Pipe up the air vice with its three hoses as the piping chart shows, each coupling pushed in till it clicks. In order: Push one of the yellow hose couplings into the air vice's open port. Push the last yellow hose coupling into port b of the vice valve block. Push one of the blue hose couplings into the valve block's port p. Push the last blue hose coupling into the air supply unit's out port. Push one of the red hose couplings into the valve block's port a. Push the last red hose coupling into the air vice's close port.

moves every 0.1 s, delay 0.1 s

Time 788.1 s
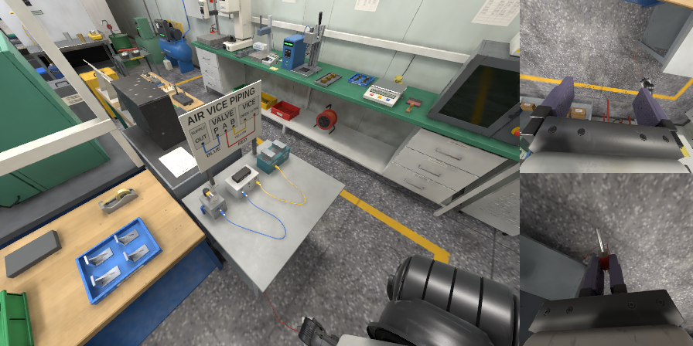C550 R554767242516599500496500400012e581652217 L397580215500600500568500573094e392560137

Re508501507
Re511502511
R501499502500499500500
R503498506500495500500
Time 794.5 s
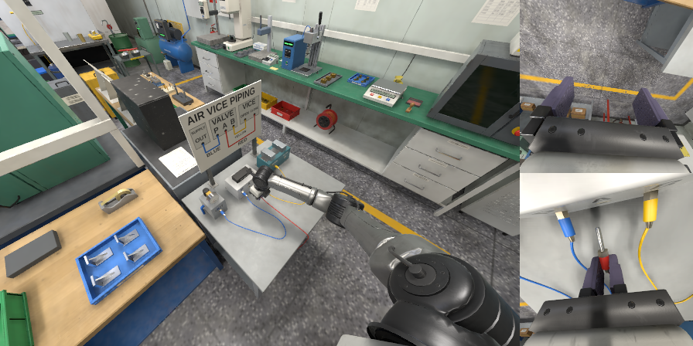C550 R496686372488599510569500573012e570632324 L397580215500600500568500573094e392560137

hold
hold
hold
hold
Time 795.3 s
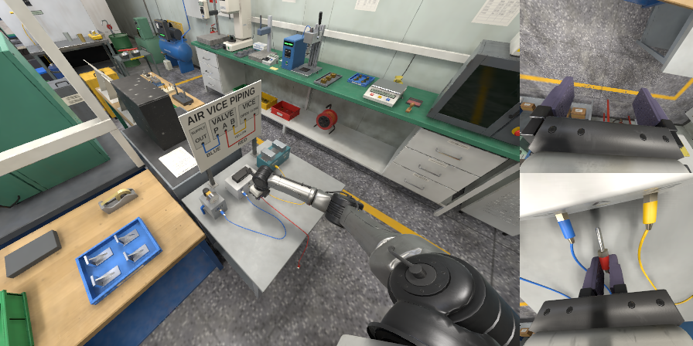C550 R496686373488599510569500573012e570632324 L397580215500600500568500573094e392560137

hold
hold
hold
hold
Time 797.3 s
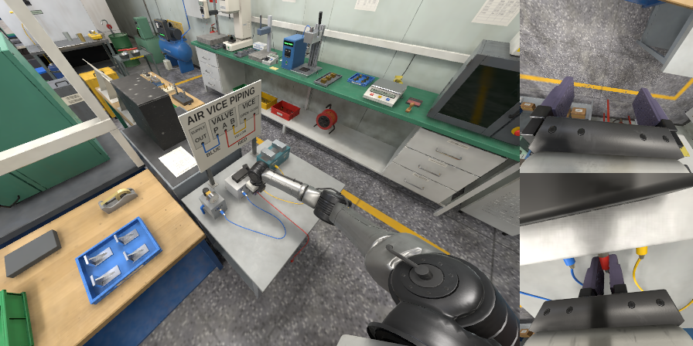C550 R490687381489599510568500573012e559630327 L397580215500600500568500573094e392560138

R488498512
R491498509
hold
hold
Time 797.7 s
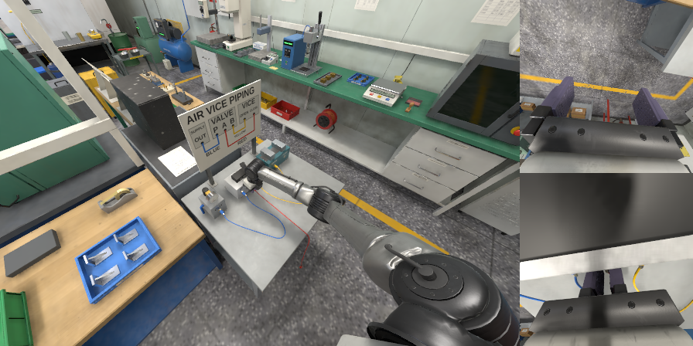C550 R488687384490599510568500573012e554629328 L397580215500600500568500573094e392559138

hold
hold
R497498503
R501499500
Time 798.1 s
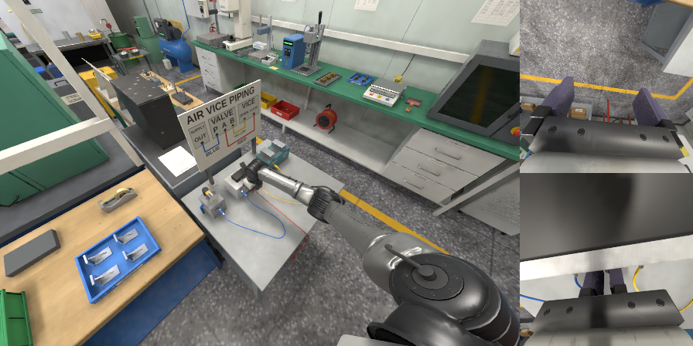C550 R488687384490599510568500573012e554629328 L397580215500600500568500573094e392560138

R501499499
hold
hold
hold
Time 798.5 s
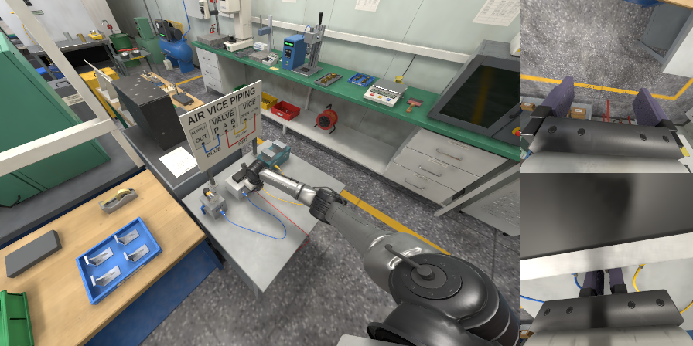C550 R489687383489599511569500573012e556630327 L397580215500600500568500573094e392560137

hold
hold
hold
hold
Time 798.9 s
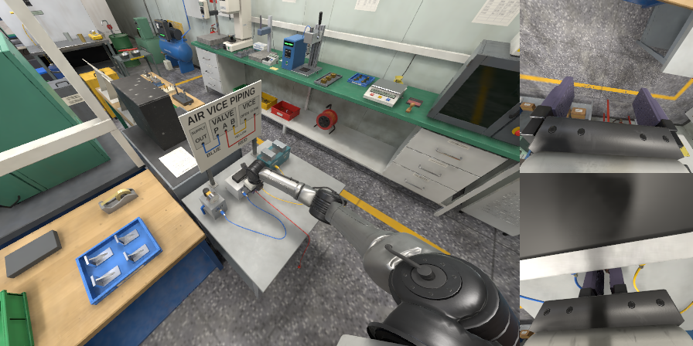C550 R488687383489599511569500573012e556630327 L397580215500600500568500573094e392560137

hold
hold
hold
hold
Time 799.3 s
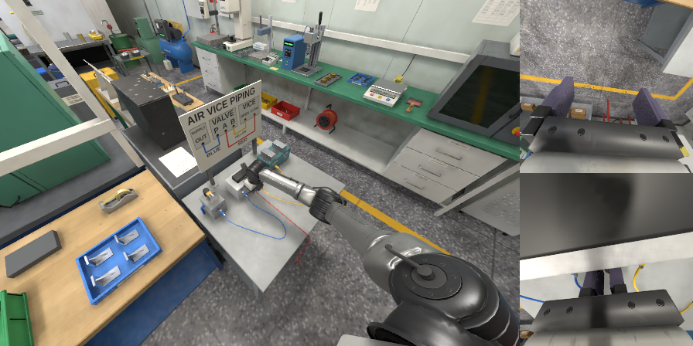C550 R488687383489599511569500573012e556630327 L397580215500600500568500573094e392560137

hold
hold
hold
hold
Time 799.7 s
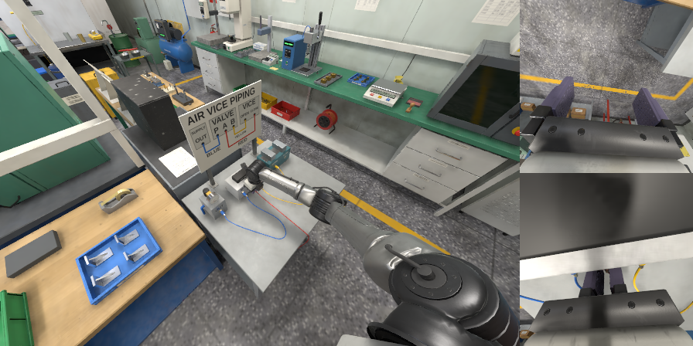C550 R488687383489599511569500573012e556630327 L397580215500600500568500573094e392560137

hold
hold
hold
hold
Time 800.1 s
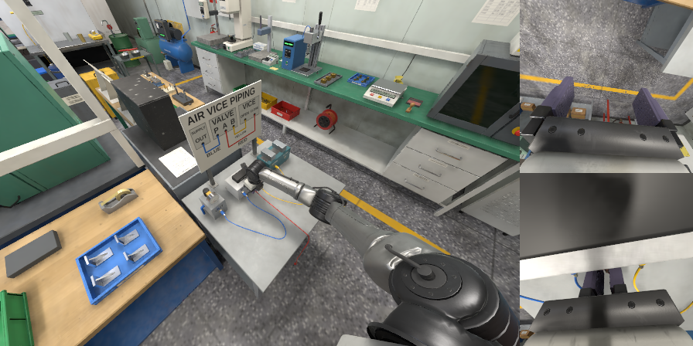C550 R488687383489599511569500573012e556630327 L397580215500600500568500573094e392560137

hold
hold
hold
hold
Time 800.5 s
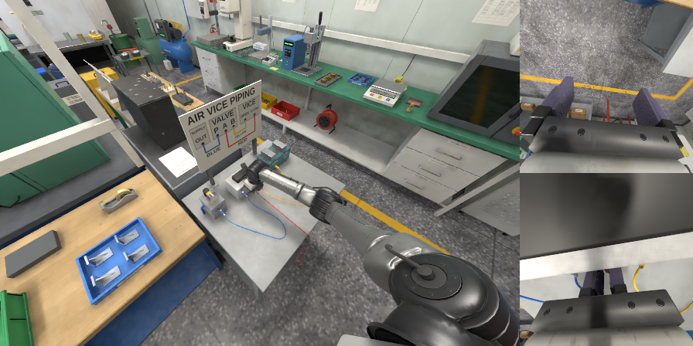C550 R488687383489599511569500573012e556630327 L397580215500600500568500573094e392560137

hold
hold
hold
hold
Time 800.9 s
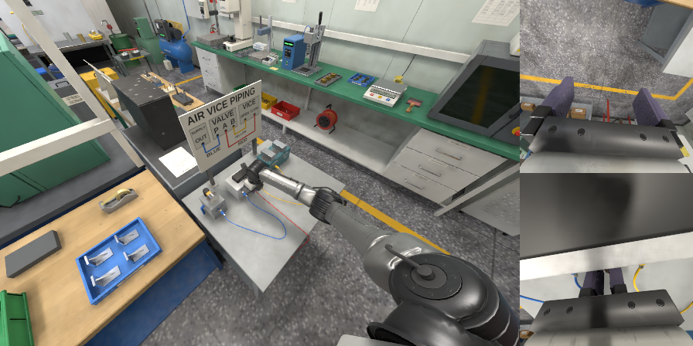C550 R488687383489599511569500573012e556630327 L397580215500600500568500573094e392560137

hold
hold
hold
hold
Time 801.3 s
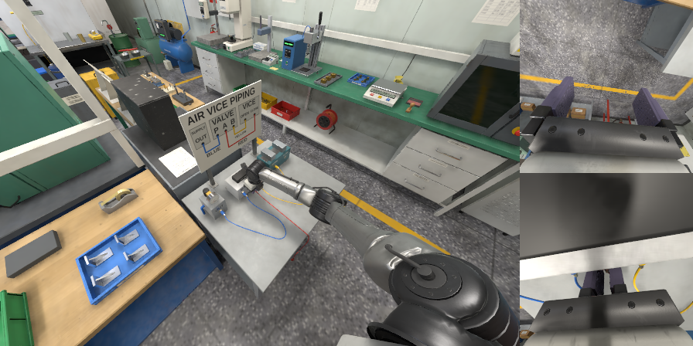C550 R488687383489599511569500573012e556630327 L397580215500600500568500573094e392560137

hold
hold
hold
hold
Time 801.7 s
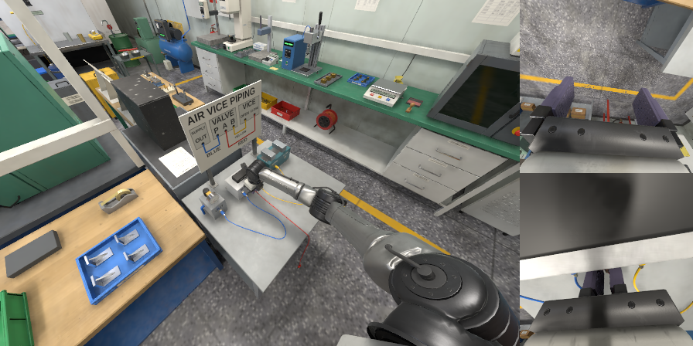C550 R488687383489599511569500573012e556630327 L397580215500600500568500573094e392560137

hold
hold
hold
hold
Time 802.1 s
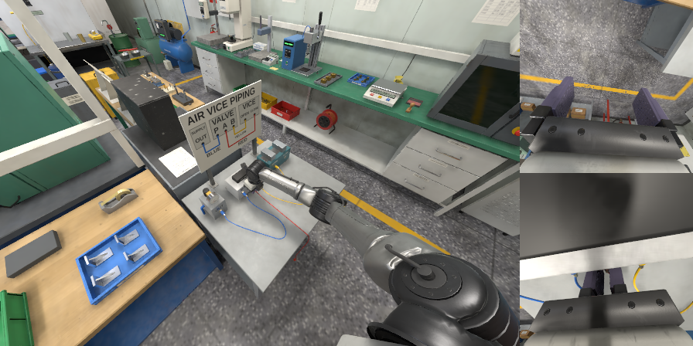C550 R488687383489599511569500573012e556630327 L397580215500600500568500573094e392560137

hold
hold
hold
hold
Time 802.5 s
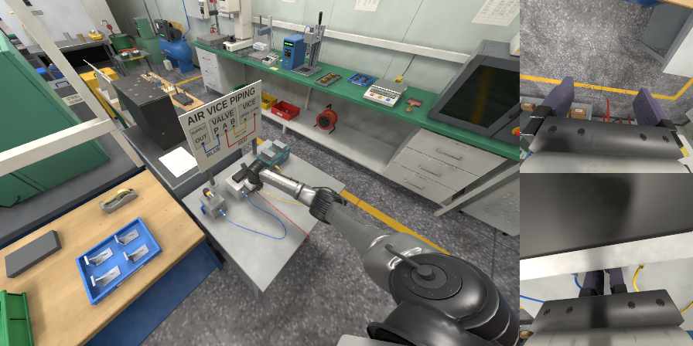C550 R488687383489599511569500573012e556630327 L397580215500600500568500573094e392560137

hold
hold
hold
hold
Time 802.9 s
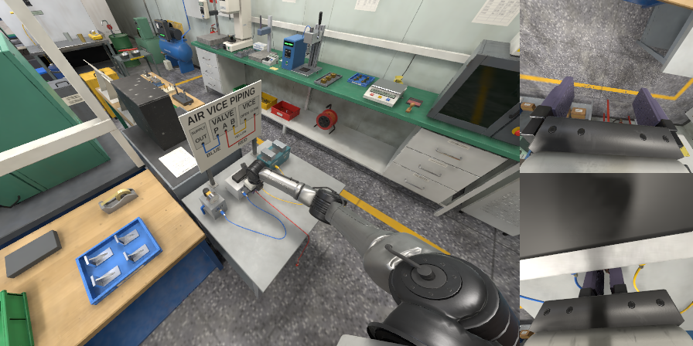C550 R488687383489599511569500573012e556630327 L397580215500600500568500573094e392560137

hold
hold
hold
hold
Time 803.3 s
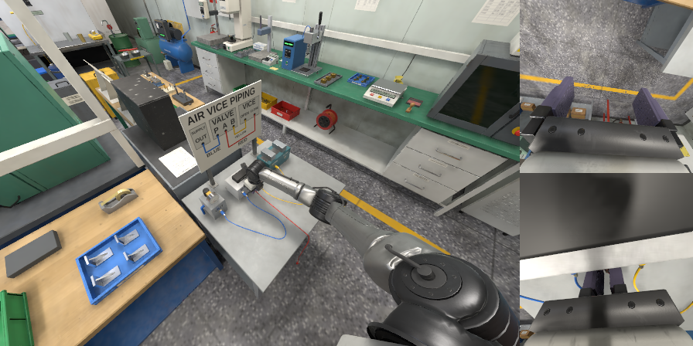C550 R488687383489599511569500573012e556630327 L397580215500600500568500573094e392560137

hold
hold
hold
hold
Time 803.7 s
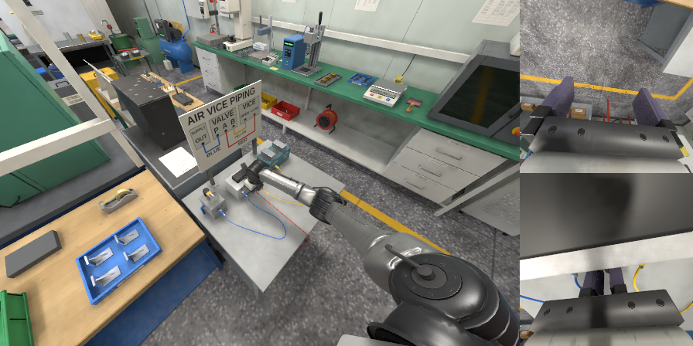C550 R488687383489599511569500573012e556630327 L397580215500600500568500573094e392560137

hold
hold
hold
hold
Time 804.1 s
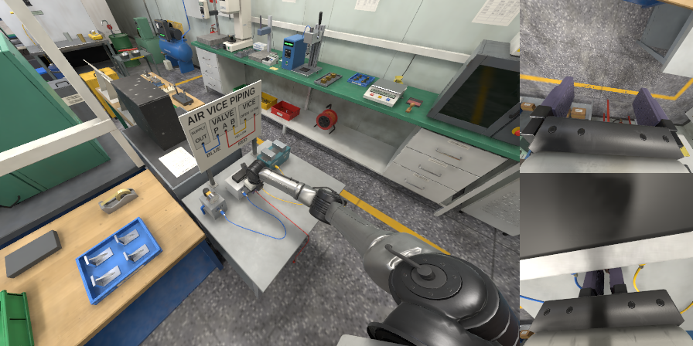C550 R488687383489599511569500573012e556630327 L397580215500600500568500573094e392560137

hold
hold
hold
hold
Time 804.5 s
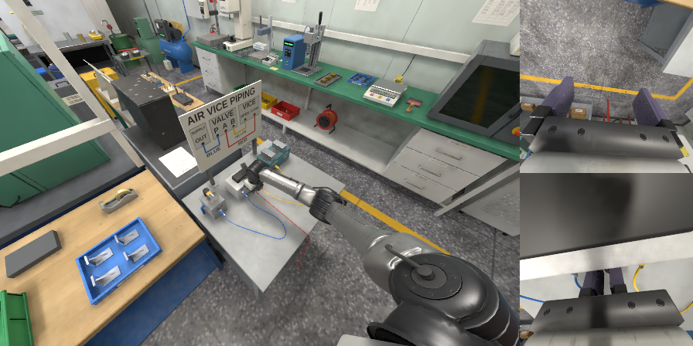C550 R488687383489599511569500573012e556630327 L397580215500600500568500573094e392560137

hold
hold
hold
hold
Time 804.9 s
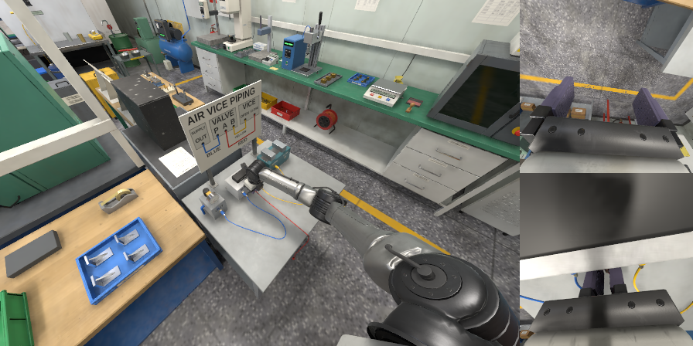C550 R488687383489599511569500573012e556630327 L397580215500600500568500573094e392560137

hold
hold
hold
hold
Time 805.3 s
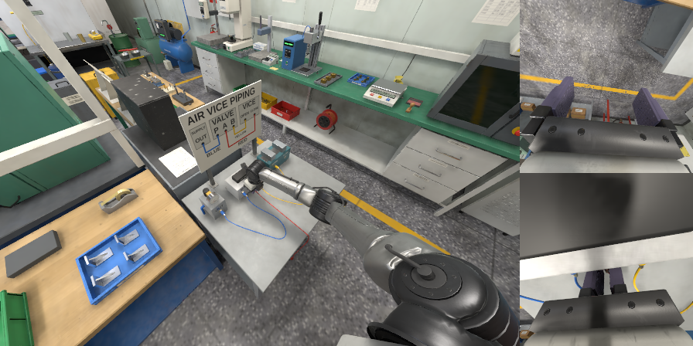C550 R488687383489599511569500573012e556630327 L397580215500600500568500573094e392560137

hold
hold
hold
hold
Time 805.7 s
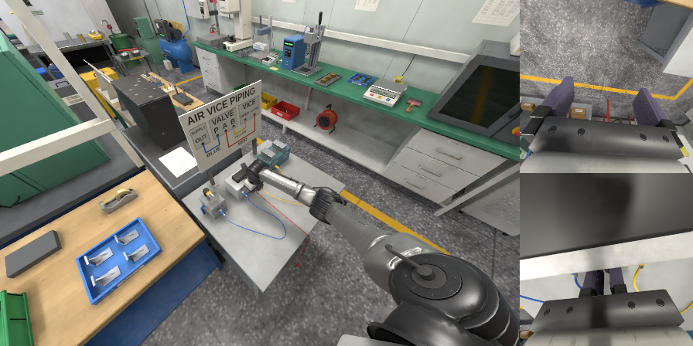C550 R488687383489599511569500573012e556630327 L397580215500600500568500573094e392560137

hold
hold
hold
hold
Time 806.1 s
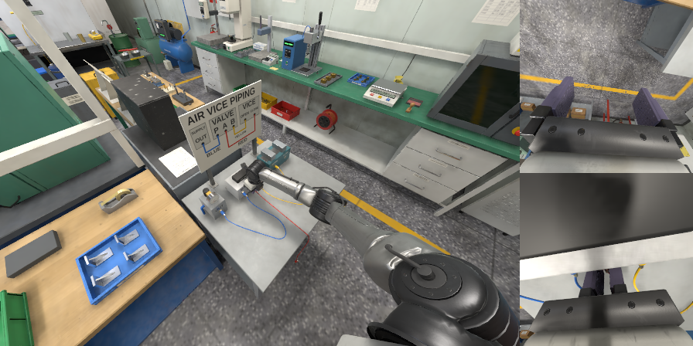C550 R488687383489599511569500573012e556630327 L397580215500600500568500573094e392560137

hold
hold
hold
hold
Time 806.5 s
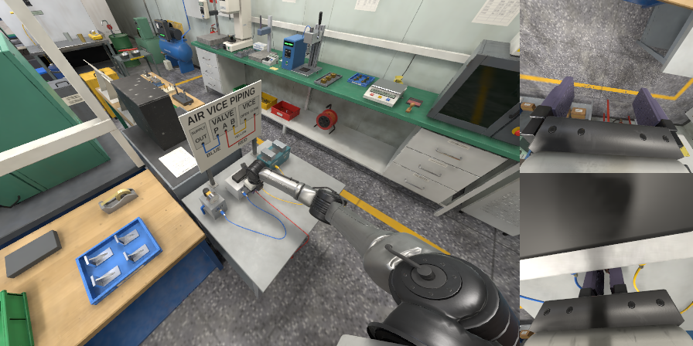C550 R488687383489599511569500573012e556630327 L397580215500600500568500573094e392560137

hold
hold
hold
hold
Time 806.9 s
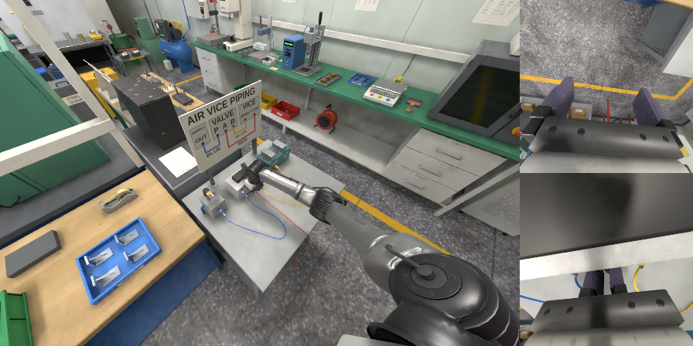C550 R488687383489599511569500573012e556630327 L397580215500600500568500573094e392560137

hold
hold
hold
hold
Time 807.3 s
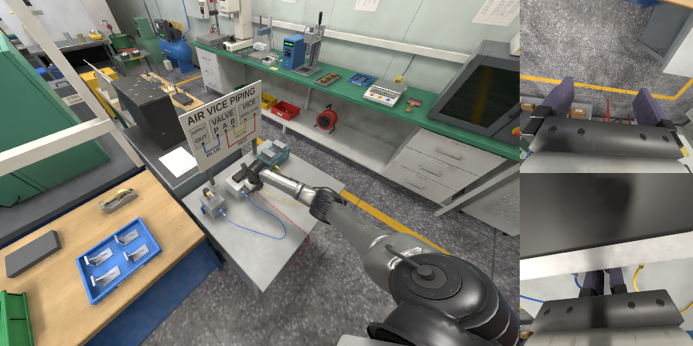C550 R488687383489599511569500573012e556630327 L397580215500600500568500573094e392560137

hold
hold
hold
hold
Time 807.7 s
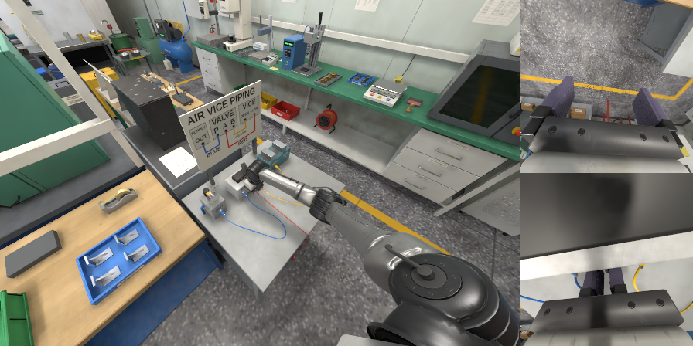C550 R488687383489599511569500573012e556630327 L397580215500600500568500573094e392560137

hold
hold
hold
hold
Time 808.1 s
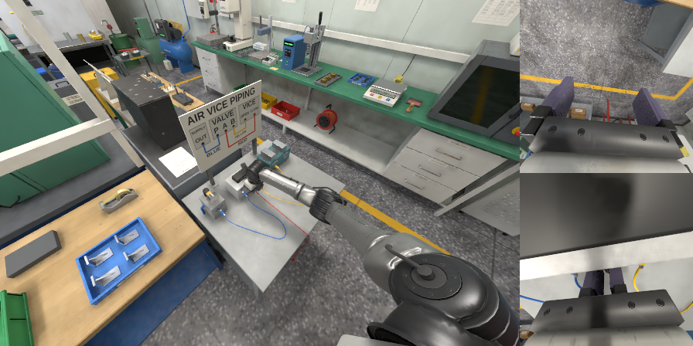C550 R488687383489599511569500573012e556630327 L397580215500600500568500573094e392560137

hold
hold
hold
hold
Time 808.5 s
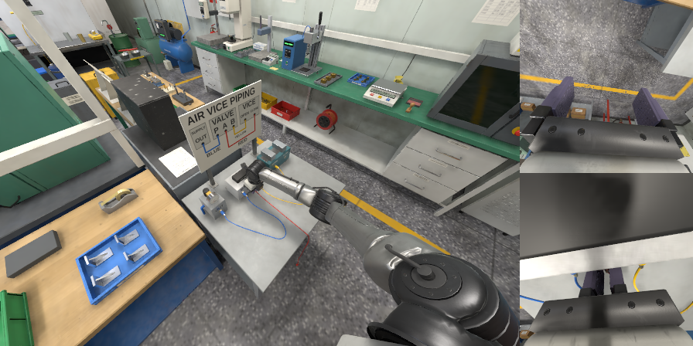C550 R488687383489599511569500573012e556630327 L397580215500600500568500573094e392560137

hold
R501499499500500500519
hold
hold
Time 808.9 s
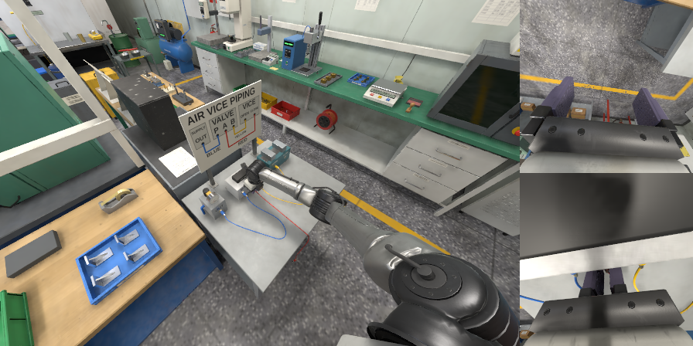C550 R488687383489599511569500573012e556630327 L397580215500600500568500573094e392560137

hold
hold
hold
hold
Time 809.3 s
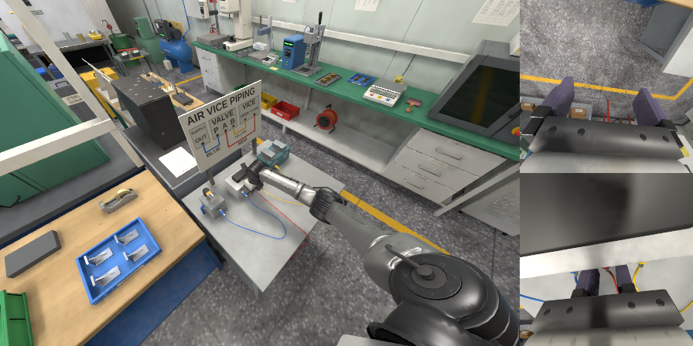C550 R489687383489599511569500573031e556630327 L397580215500600500568500573094e392560137

hold
R502498498
R508493494
R515487488
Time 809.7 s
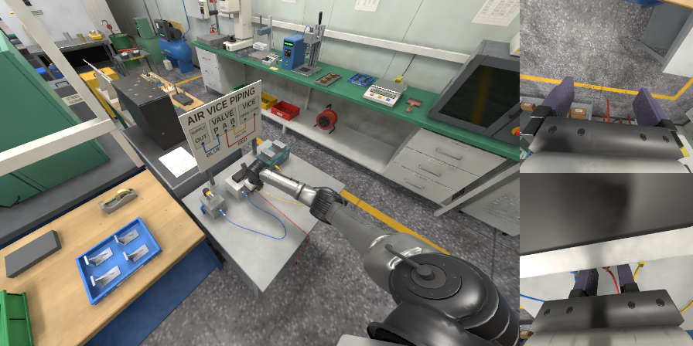C550 R489687383489599511569500573031e557630327 L397580215500600500568500573094e392560137

R525482482
R531479476
R535480474500504500500
R535482474499509500500
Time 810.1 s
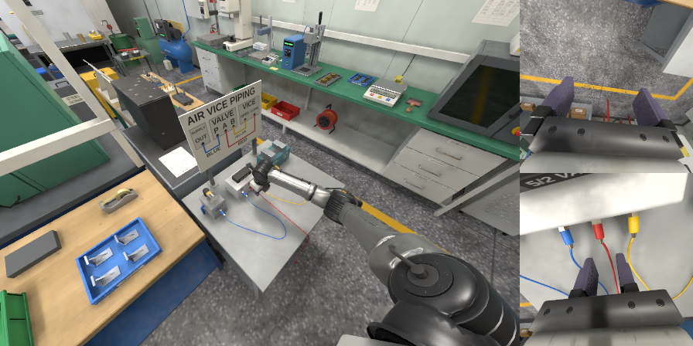C550 R498680376489599511569500573031e571630326 L397580215500600500568500573094e392560137

R532486477499514500500
R530489480500518500500
R529491481500520500500
R529492481499521500500
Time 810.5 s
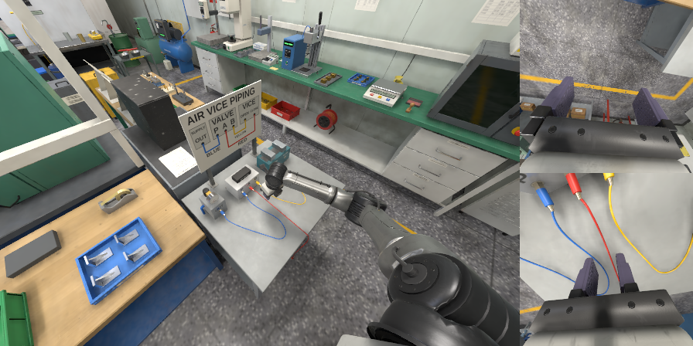C550 R511674366490599513580500559031e588629322 L397580215500600500568500573094e392560137

R528493481499521500500
R529494481500521500505
R529495480500520500500
R530497480499520500500e527492487
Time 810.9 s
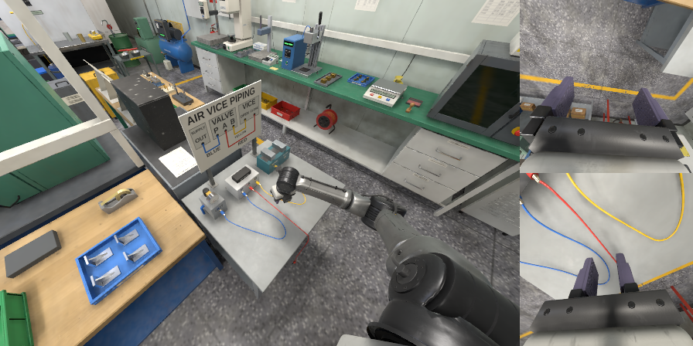C550 R523670358494599515594500533031e600628317 L397580215500600500568500573094e392560137

R529498481499520499500
R529499481500520499509
R529500480500520500500
R530502480500521500512
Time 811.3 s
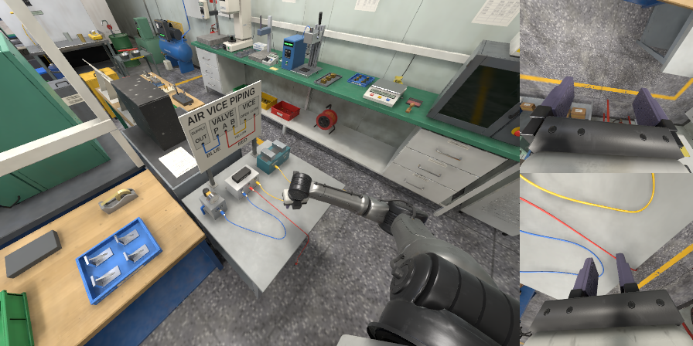C550 R535669350499599516600500505031e610625311 L397580215500600500568500573094e392560137

R530503481500521500500
R529505481500520500504
R529506481499520500500
R529508481499520500503
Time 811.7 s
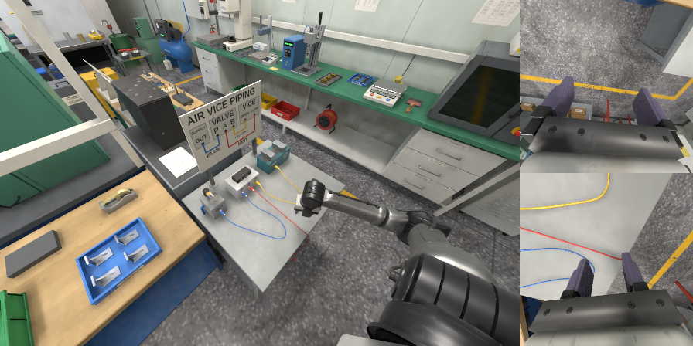C550 R547671342503599516597501475047e620625301 L397580215500600500568500573094e392560137

R529510481500520499500
R528512481500520499503
R527513482500520500500
R526514482500520500500
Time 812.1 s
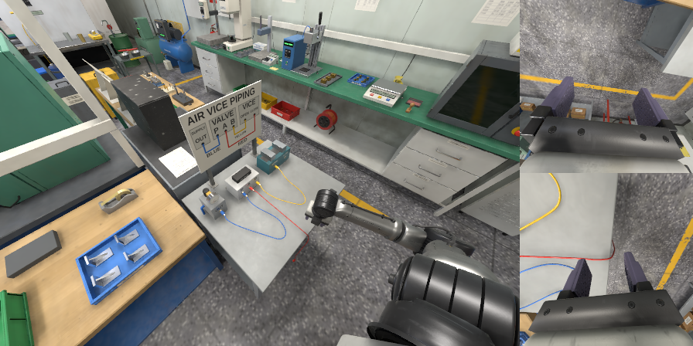C550 R559674335508599514586500449053e627626288 L397580215500600500568500573094e392560137

R525515483498519501500
R522516484496518503500
R518515487493516507500
R515514488492514510506e504502473
